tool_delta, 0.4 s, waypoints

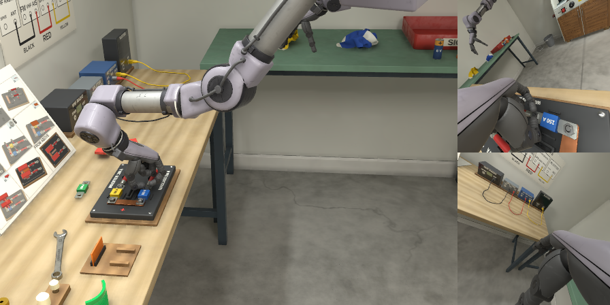R 223 521 1795, 0 100 0, -86 0 50, 96, tips 15 -12 123, 26 105 124, 5 106 125, -16 106 122, -40 102 103. L -220 672 1132, -1 100 0, -77 -1 -64, 1, tips 15 -35 107, 22 -57 109, 5 -44 63, -12 -42 57, -28 -40 51. Base. Camera 704, -1 46 89, 100 3 0

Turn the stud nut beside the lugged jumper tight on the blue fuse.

R500500500500500500500 L500497500501500575499t502488494i499511494m500500500r500500500l500500500 B500500500
